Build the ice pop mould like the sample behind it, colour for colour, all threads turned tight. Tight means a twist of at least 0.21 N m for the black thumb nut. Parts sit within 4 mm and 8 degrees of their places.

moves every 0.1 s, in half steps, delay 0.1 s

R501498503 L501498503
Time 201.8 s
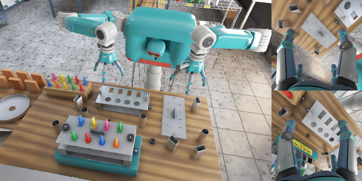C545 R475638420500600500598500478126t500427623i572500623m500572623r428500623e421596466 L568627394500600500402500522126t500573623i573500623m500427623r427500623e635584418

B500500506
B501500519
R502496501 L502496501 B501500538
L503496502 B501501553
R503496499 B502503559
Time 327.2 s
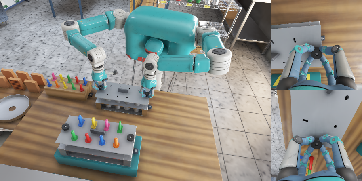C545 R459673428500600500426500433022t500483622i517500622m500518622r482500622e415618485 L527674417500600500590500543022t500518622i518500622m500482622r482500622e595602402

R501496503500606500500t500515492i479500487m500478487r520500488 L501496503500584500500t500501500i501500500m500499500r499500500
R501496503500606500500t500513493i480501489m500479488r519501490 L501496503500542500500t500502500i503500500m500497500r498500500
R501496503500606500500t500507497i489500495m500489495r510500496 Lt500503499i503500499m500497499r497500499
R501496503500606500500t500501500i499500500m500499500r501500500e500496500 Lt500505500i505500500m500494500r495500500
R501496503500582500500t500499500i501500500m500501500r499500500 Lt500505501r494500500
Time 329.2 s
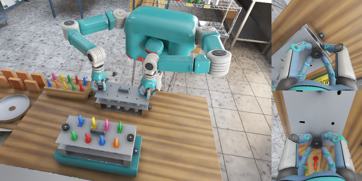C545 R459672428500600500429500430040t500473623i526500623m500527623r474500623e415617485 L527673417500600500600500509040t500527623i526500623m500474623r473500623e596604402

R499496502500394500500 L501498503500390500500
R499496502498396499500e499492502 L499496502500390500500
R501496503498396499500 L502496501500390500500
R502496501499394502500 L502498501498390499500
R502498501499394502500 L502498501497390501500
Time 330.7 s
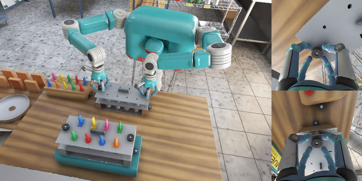C545 R459672428500600500583500556040t500473623i526500623m500527623r474500623e415616485 L527673417500600500400500496040t500527623i526500623m500474623r473500623e594596403

R502498501497394501500 L502498501499390502500
R501498503498394499500 L502496501500390500500
R501496503500394500500e500494500 L500496500500390500500
R501496503499396502500t500504500i495500500m500496500r505500500 L499498502500390500500
R500496500499396502500 L502498501500390500500
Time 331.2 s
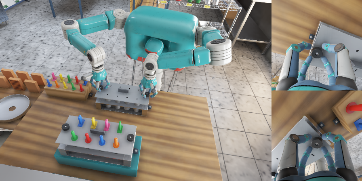C545 R459672428500600500499500600040t500473623i526500623m500527623r474500623e415616485 L527673417500600500452500412040t500527623i526500623m500474623r473500623e593592405

R502498501500418500500t500504501i495500500r505500500 L502496501498388499500
R501498503500460500500t500504501i494500500m500496501r505500500 L499496502497390501500
R501496503500512500500t500505500m500496500r504500500 L501498503499390502500t500496500i496500500m500505500r507500500e490478510
R502496501500564500500i499500500m500495500 L502496501500390500500r509500500
R502498501500594500500t500505498i493500497m500495498r507500497e500496500 L502496501500414500500t500496500i496500500r504500500
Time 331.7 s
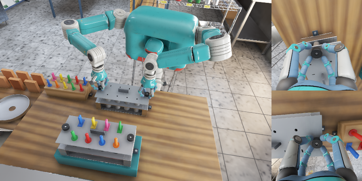C545 R459672428500600500451500587029t500479624i521500624m500522623r480500624e415616485 L527673418500600500551500414038t500526623i526500623m500474623r474500623e591588406

R501498503500604500500t500510495i483500491m500486493r515500492 L501498503500458500500t500496500i496500500m500505500r504500500
R501496503500604500500t500512494i480500489m500483491r518500490 L501498503500512500500t500496500i496500500m500504500r503500500
R501496503500604500500t500508496i485500493m500488494r513500494 L502498501500566500500t500496500i496500500
R501496503500602500500t500509495i484500492m500488494r514500493 L502496501500598500500t500494497i490500495m500511495r511500495
R501496503500602500500t500510495i483500492m500486494r515500493 L501498503500606500500t500486492i478500488m500523487r522500487
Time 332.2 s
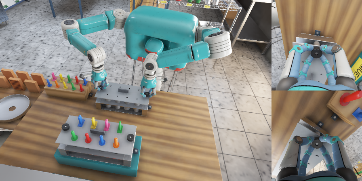C545 R459673428500600500541500591023t500482622i518500623m500519622r482500622e415616485 L527673417500600500564500423026t500520623i521500623m500480623r481500623e591587407

R501496503501604498500m500486493r516500492e500496500 L501498503500608500500
R502496501501604498500t500511494i481500490m500484492r517500491 L502496501500606500500t500486492i478500487m500524486r523500486
R502496501500604500500 L502496501500608500500t500484490i474500484m500527482r527500483
R503496502500604500500 L502494501500608500500t500482489i473500482m500529480r529500481
R503494502500604500500r518500491 L502494501500608500500t500481489i471500481m500530479r530500480e501506498
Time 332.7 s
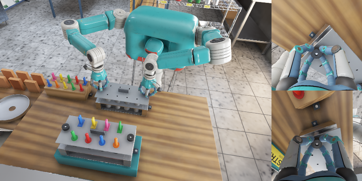C545 R459673428500600500598500518023t500483622i518500623m500518622r483500622e415616485 L527673417500600500470500405022t500517621i518500622m500482622r483500622e593592405

R503494502500604500500t500513493i479500488m500482490r520500489 L502494501500608500500t500479487i469500478m500533476r532500476
R502496501500604500500t500515492i476500486m500479488r523500487 L502494501500608500500t500478485i467500475m500535473r534500473
R502496501501602498500t500514493i478500487m500481489r521500488e501496498 L502494501500606500500
R502494501501604498500t500513493i478500488m501481490r520500489 L502494501500606500500m500534474r534500474
R502494501500604500500t500515492i476500486m501479488r522500487 L502494501500608500500
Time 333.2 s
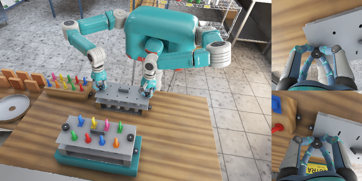C545 R459673428500600500571500430022t500483622i518500622m500518622r483500622e415617485 L527673418500600500404500474021t500517621i518500621m500482622r483500622e593595404

R502496501500604500500t500512494i480500489m501483491r518500490 L502494501500608500500t500477485i466500474m500535472r535500473
R502496501500604500500m501483491 L502494501500608500500r535500472
R502494501500604500500m501483491 L502494501500608500500e504506498
R502496501500602500500t500514493i477500487m501480489r521500488 L502494501500608500500
R502496501500602500500t500516492i474500485m501478487r524500486e500496500 L502494501500606500500
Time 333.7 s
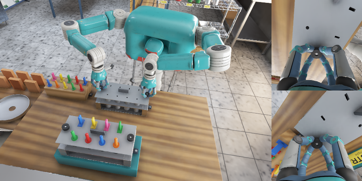C545 R459673428500600500482500402022t500482622i518500622m500518622r483500622e415617485 L527674418500600500426500567021t500517621i518500621m500482622r483500622e594599403

R502496501500604500500t500518490i472500482m501475485r526500483 L502494501503606499500
R502496501500604500500t500515492i475500486m501478488r523500487 L502494501501608498500
R502496501500604500500t500512494i479500489m501482491r519500490 L501494503500608500500e500502500
R502496501500582500500t500514493i477500487m501480489r521500488 L501494503500584500500
R502494501500540500500t500516491i475500485m501478487r524500486 L501494503500544500500
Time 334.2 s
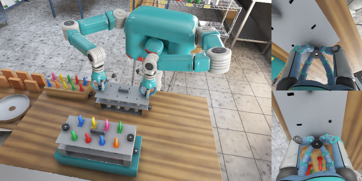C545 R459673428500600500409500458022t500483622i518500622m500518622r483500622e415618485 L527674418500600500516500599021t500517621i518500621m500482622r483500622e595601402

R500496500500512500500i474500484m501477486r524500485
Ri475500485m501478487r524500486
Rm501478487
hold
hold
L501492503
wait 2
R502494501498542499500 L499492504500530500500
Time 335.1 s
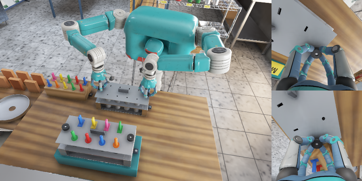C545 R459673428500600500403500475022t500483622i518500622m500518622r483500622e415618485 L527674418500600500533500594021t500517621i518500621m500482622r483500622e595601402

R502496501500582500500e500494500 L499492504500556500500
R500496500500598500500 L499492504500566500500
R500494500500594500500 L499492504500562500500
R500494500500560500500 L499492504500542500500
R502496501500526500500
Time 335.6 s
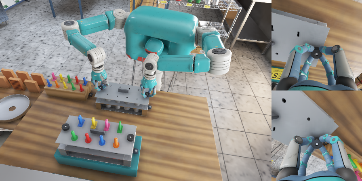C545 R459673428500600500407500536022t500483622i518500622m500518622r482500622e415617485 L527674417500600500568500574022t500517621i518500621m500482622r483500622e595602402

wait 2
Rt500512494i480500490m501482491r519500490 Lt500482490i473500483m499529481r528500481
Rt500504498i493500497m500494497r507500497 Lt500494497i490500495m500511495r511500495
Rt500499500i501500500m500501500r499500500 Lt500501500i501500500m500499500r499500500
Rt500498500i502500500m500502500r498500500 Lt500502500i502500500m500498500r498500500
Rt500497500i503500500m500502500r498500500 Lt500503500i503500500m500498500r498500500
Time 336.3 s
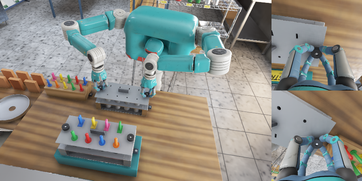C545 R460673428500600500410500545025t500482622i519500623m500520622r481500623e415618485 L527673417500600500572500569024t500519622i519500622m500481623r481500622e595602402

Rt500496500i504500500m500503500r497500500 Lt500504500i503500500m500497500r498500500
Rt500492500i508500500m500508500r492500500 Lt500507501i507500501m500493500r493500500
Lm500493500r492500500
Rm500504500 Lt500505501i505500501m500495500r494500500
hold
